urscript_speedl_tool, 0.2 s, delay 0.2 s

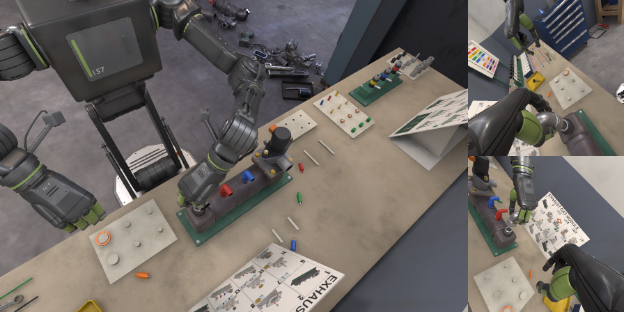R -272 546 184, 0 100 0, 87 0 -48, 12, tips 15 28 125, 15 66 126, 6 44 74, -10 40 66, -22 39 59. L -58 607 256, 1 100 0, 81 -1 59, 24, tips 16 -27 124, 24 -66 125, 6 -66 125, -10 -43 55, -22 -42 50. Base. Camera 821, 5 85 53, 100 -6 0

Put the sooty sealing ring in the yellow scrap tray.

speedl(in_tool([0.000, 0.000, 0.000, 0.00, 0.00, 0.00]), a=5) # right
rq_move(224) # right
set_thumb([0.000, 0.000, 0.000]) # right
set_index([0.000, 0.000, 0.000]) # right
set_middle([0.000, 0.000, 0.000]) # right
set_ring([0.000, 0.000, 0.000]) # right
set_little([0.000, 0.000, 0.000]) # right
speedl(in_tool([0.001, 0.001, -0.021, 0.00, 0.00, 0.00]), a=5) # left
rq_move(232) # left
set_thumb([0.000, 0.000, 0.000]) # left
set_index([0.000, 0.000, 0.000]) # left
set_middle([0.000, 0.000, 0.000]) # left
set_ring([0.000, 0.000, 0.000]) # left
set_little([0.000, 0.000, 0.000]) # left
set_base([0.000, 0.000, 0.00])
